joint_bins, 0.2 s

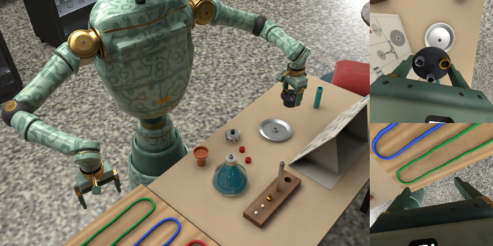R joints 51 68 -59 105 104 -101 64, 415 -390 214, 0 0 -100, 0 -100 0, 110. L joints 12 64 -8 103 105 -119 -44, 379 472 218, -1 1 -100, -98 17 1, 83. Torso joints 387. Base. Camera 1249 -502 1213, -66 35 -67, 52 85 -6

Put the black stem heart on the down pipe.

129 128 128 128 129 127 128 255 168 113 92 134 134 107 165 170 127 128 128 128
